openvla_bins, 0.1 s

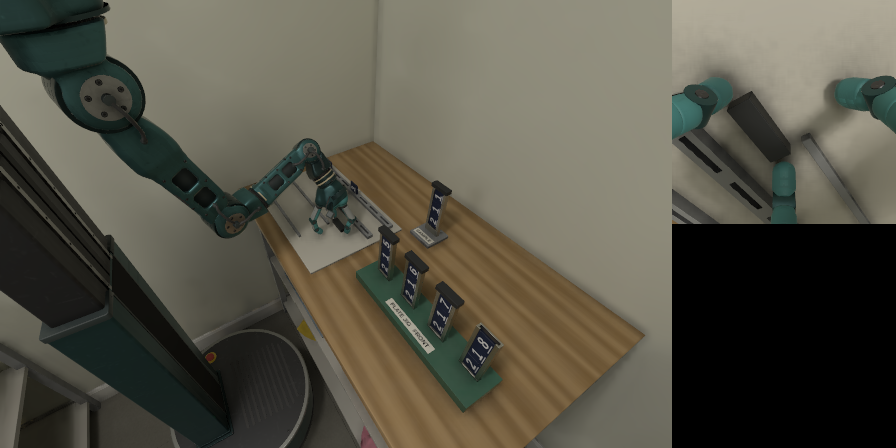R -8 0 973, 5 72 69, -86 -32 40, 76, tips 0 -46 153, 40 23 152, -41 23 153. Base. Camera 1551, -5 -72 -69

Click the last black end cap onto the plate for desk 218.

128 125 125 128 128 128 131 128 128 128 128 128 128 128 128 128 128 128 128
